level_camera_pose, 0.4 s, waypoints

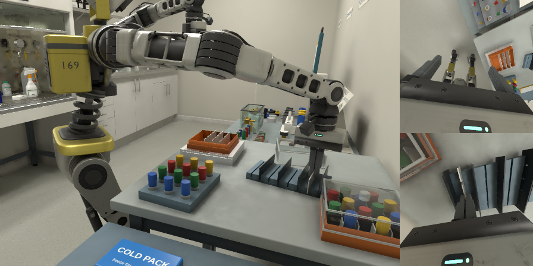R 306 295 670, 0 100 0, -85 0 52, 1. L -25 11 1163, 0 100 0, 51 0 -86, 110. Base. Camera 337, 1 28 96, 100 -3 0
R577574418500600500415500552001 L494503541500600500551500414110 B500500500

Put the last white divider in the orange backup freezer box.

R577571418500600500415500552000
